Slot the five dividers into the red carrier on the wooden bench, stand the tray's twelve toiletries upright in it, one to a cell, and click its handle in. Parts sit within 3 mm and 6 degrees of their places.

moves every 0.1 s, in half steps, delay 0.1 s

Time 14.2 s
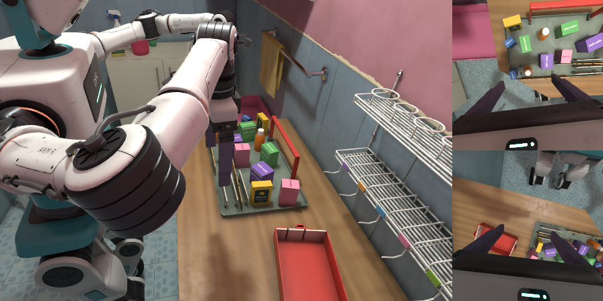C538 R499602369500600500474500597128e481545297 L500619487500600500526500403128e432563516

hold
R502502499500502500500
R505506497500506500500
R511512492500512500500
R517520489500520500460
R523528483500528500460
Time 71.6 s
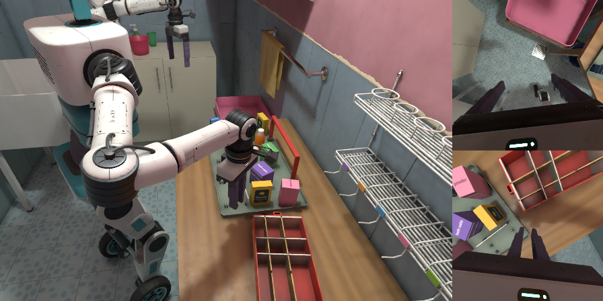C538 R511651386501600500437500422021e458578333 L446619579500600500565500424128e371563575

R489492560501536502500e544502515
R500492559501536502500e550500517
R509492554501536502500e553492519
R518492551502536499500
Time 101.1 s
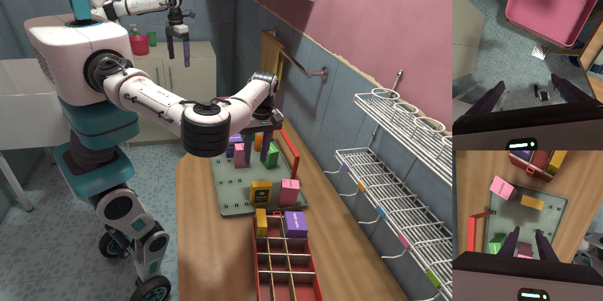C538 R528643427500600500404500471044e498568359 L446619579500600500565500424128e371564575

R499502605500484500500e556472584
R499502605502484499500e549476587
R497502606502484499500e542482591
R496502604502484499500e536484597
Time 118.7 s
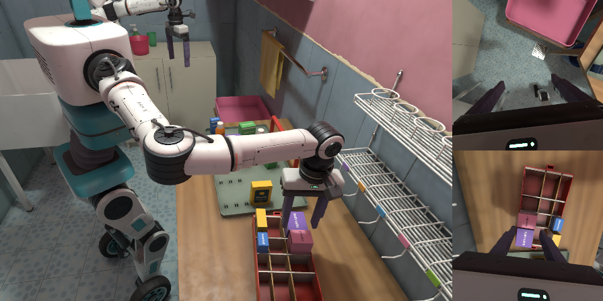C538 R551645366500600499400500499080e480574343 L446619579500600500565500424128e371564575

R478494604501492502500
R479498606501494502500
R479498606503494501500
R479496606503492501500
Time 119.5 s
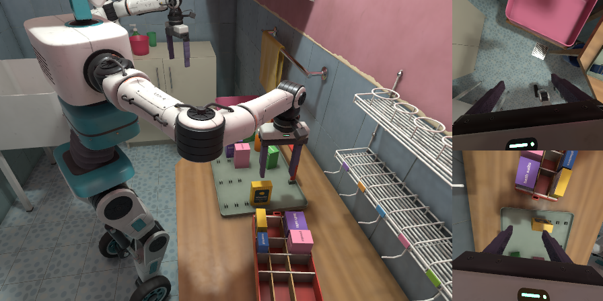C538 R543643412500600499401500488081e494570355 L446619579500600500565500424128e372564575

R480498603500494500500e544478558
R478498604500494500500e545480562
R479496606503492501500e542484566
R481496605503492501500e539480574
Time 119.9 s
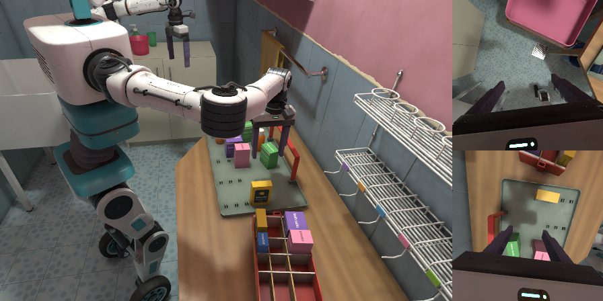C538 R538643435500600499402500483081e505565369 L446619579500600500565500424128e371563575

R480498603500492500500e536484576
R481496605502492499500e532488582
R478498604502494499500
R480498603502494499500
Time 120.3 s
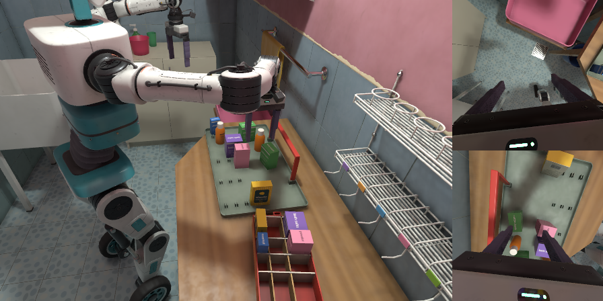C538 R534642457500600499403500477081e512562387 L446619579500600500565500424128e371564575

R481496605500492500500
R481496605500492500500
R480498603502492499500
R481502592503494501500
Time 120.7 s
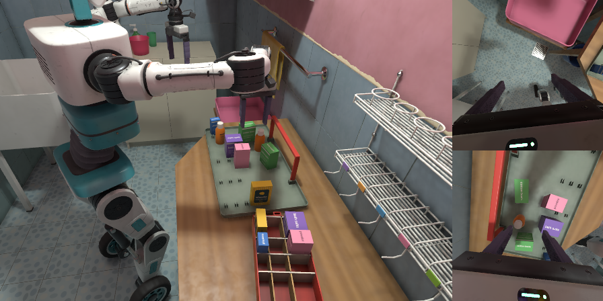C538 R530642480500600499404500472081e515561408 L446619579500600500565500424128e371564575

R485504578503494501500
R491512550502496499500
R496518527
R498516510
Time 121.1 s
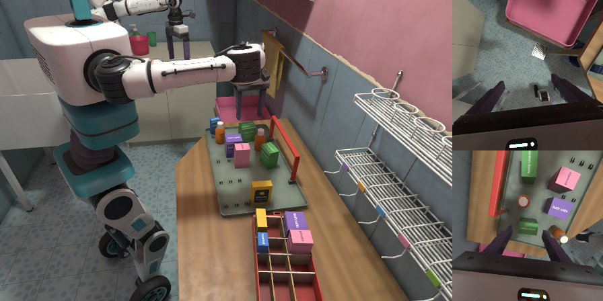C538 R527644492500600500405500469081e514563420 L446619579500600500565500424128e371564575

hold
hold
R502500499
hold
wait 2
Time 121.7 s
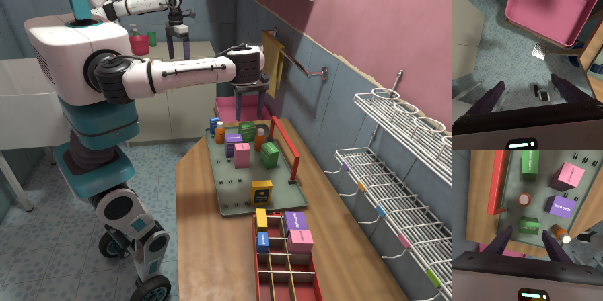C538 R527645493500600500405500469081e514564420 L446619579500600500565500424128e371564575

R497506499500498500500e499494498
R496514497
R497526499
R498538496
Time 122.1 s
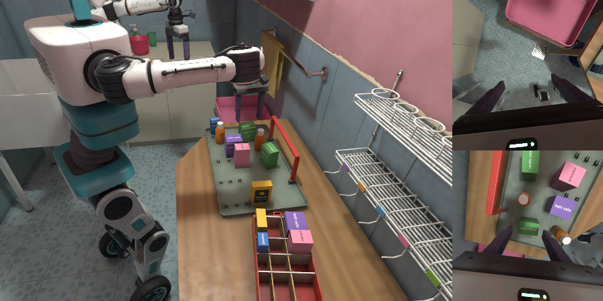C538 R527648492500600500405500468081e514564420 L446619579500600500565500424128e371564575

R499544498500498500500
R500542500
R500530500
R500518500
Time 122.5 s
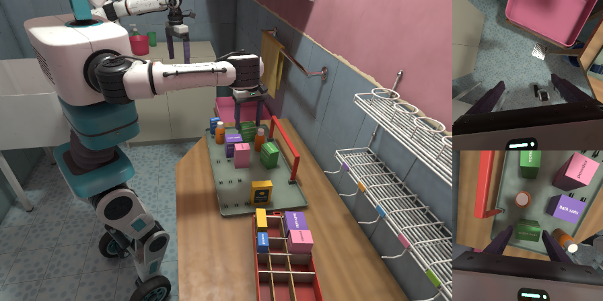C538 R527657492500600500405500467081e514568421 L446619579500600500565500424128e371564575

R500508500
hold
hold
R500500500500500500478
hold
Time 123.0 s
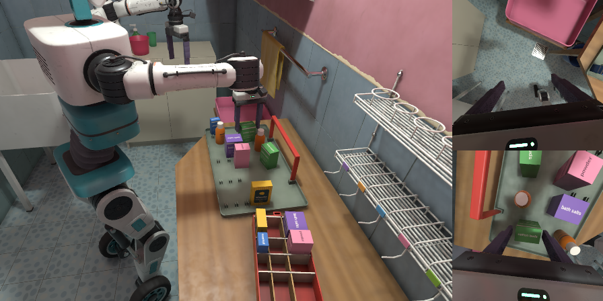C538 R527658492500600500405500468081e514569421 L446619579500600500565500424128e371564575

hold
hold
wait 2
R500490500
R500478500
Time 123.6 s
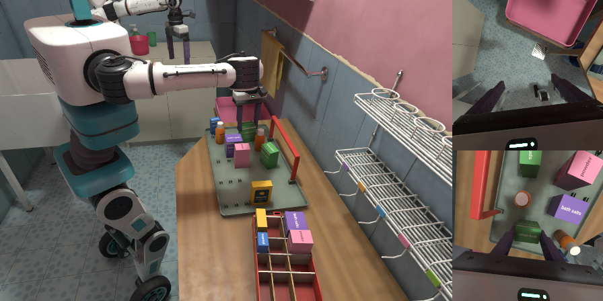C538 R527657492500600500405500468062e514568421 L446619579500600500565500424128e371564575

R501456502
R500438500
R499418498
R500406491500498500500
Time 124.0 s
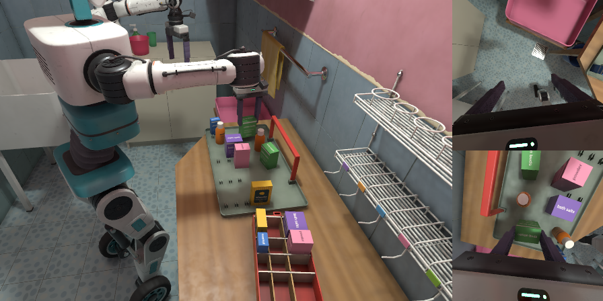C538 R527647492500600500405500467062e514563419 L446619579500600500565500424128e371564575

R505412466500490500500
R506432435498482501500
R509458411498476501500
R512478399500472500500
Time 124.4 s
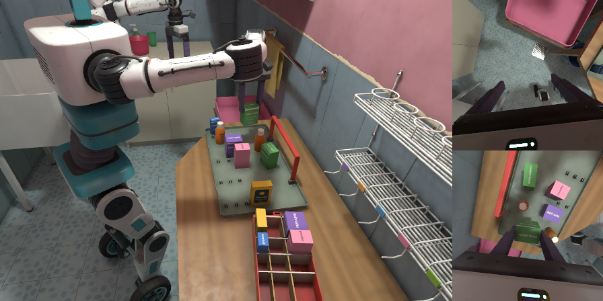C538 R528629482500600500409500459062e514557406 L446619579500600500565500424128e371564575

R513492396500470500500
R512500394498468501500e484504406
R512502394498470501500
R512502394498470501500
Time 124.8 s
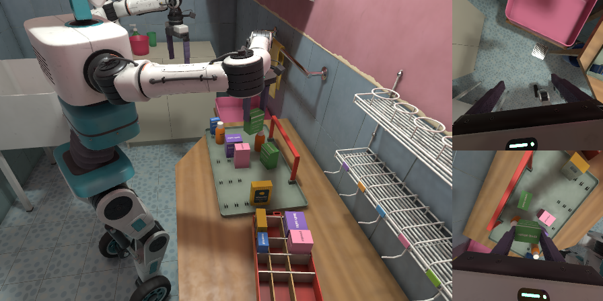C538 R530628459501600501421501439062e510558384 L446619579500600500565500424128e371564575

R512502394498470501500
R512502394498470501500
R513502396498470501500
R513502396498470501500
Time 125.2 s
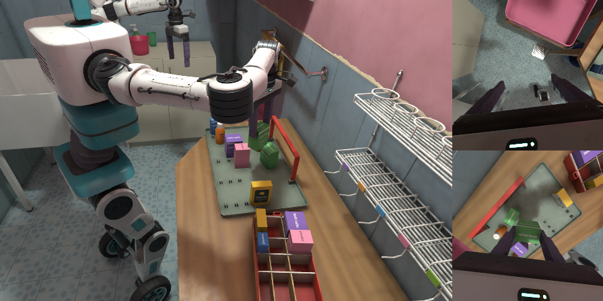C538 R533628436500600501437501423062e502564365 L446619579500600500565500424128e371564575

R512500394498470501500
R512500394500470500500
R512502394500470500500
R512502394497468499500
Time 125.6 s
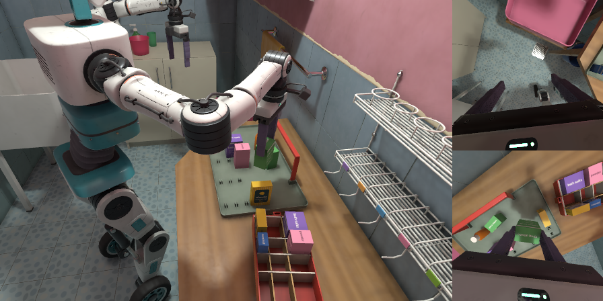C538 R535629413500600501456501410062e490570350 L446619579500600500565500424128e371564575

R513502396497468499500
R513502396498470501500e453528466
R512502394498470501500e455532472
R513502396499470498500e457526475
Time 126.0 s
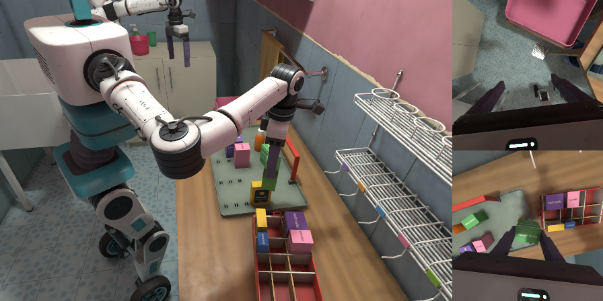C538 R538629390500600501478501403062e479576343 L446619579500600500565500424128e371564575

R511504406499472498500
R508508421498476501500
R505516450498486501500
R503520476497494499500
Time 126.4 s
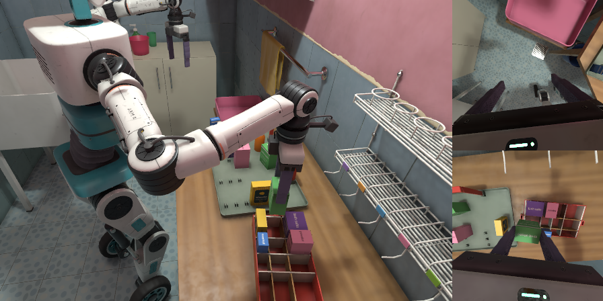C538 R540631371500600501497501400062e473578339 L446619579500600500565500424128e371564575

R502514492497496499500
hold
R500502500
R500500500
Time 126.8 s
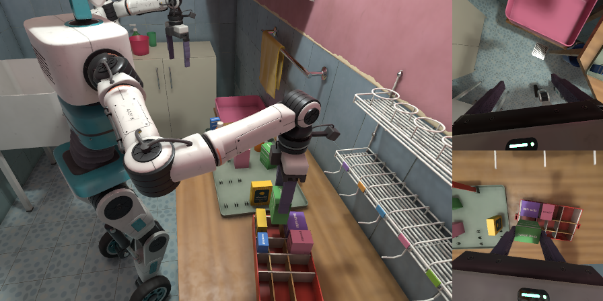C538 R540633369500600500499500400062e473578339 L446619579500600500565500424128e371564575

hold
hold
hold
R500508500
R500520500
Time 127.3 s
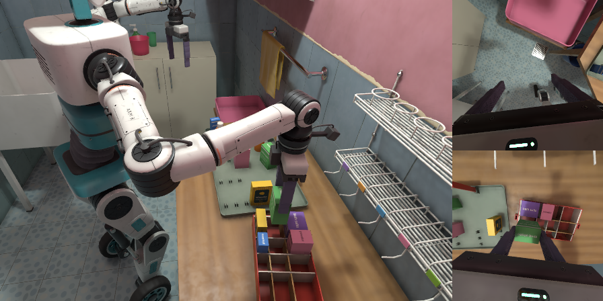C538 R540634369500600500499500400062e473578339 L446619579500600500565500424128e371564575

R500538500
R500554500
R500566500502502499500e495508498
R500568500e495510498
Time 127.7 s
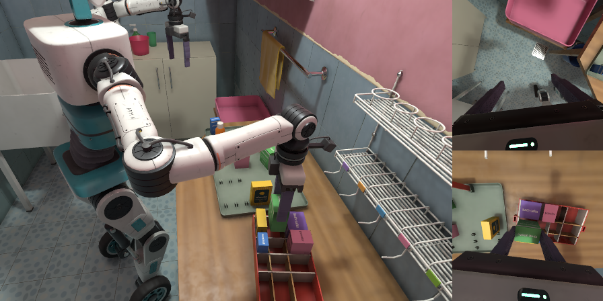C538 R540645369500600500498500400062e472579339 L446619579500600500565500424128e371564575

R500562500e497504499
R498552501e500500500
R501534502
R500522500500500500513
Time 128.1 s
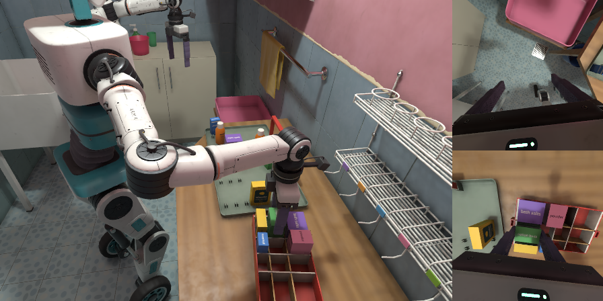C538 R540656370500600500498500400062e472579339 L446619579500600500565500424128e371564575

R500510500
hold
hold
hold
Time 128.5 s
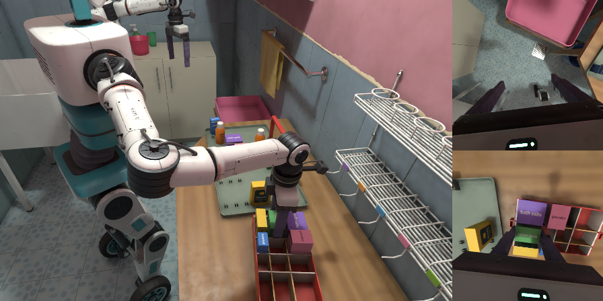C538 R540657370500600500498500400075e472579339 L446619579500600500565500424128e371564575

hold
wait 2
R500490500
R500478500
R500460500
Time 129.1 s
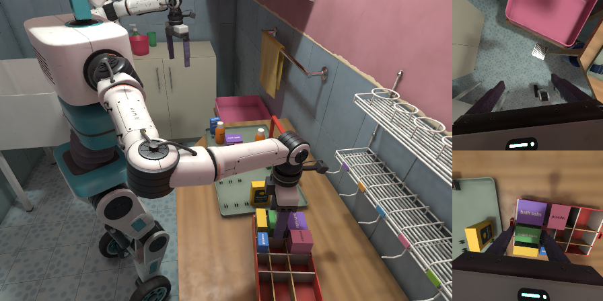C538 R540656370500600500498500400075e472579339 L446619579500600500565500424128e371564575

R498444505500500500468
R489446531e504504503
R478458561
R470476584
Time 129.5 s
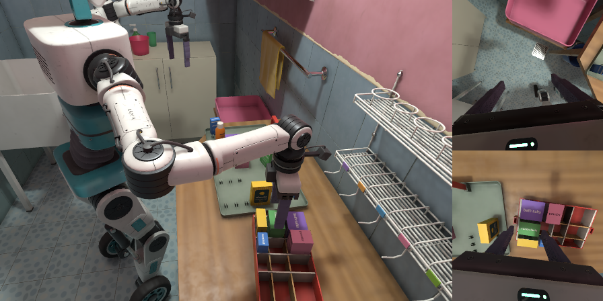C538 R538645374500600500498500400075e472579339 L446619579500600500565500424128e371564575

R464492594500498500500
R464500598
R464500598
R465500600
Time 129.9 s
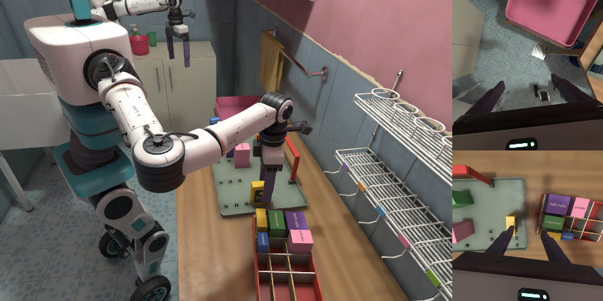C538 R531643394501600499499499400069e479575342 L446619579500600500565500424128e371564575

R465500600
R464502598
R464502598
R464500598501498502500
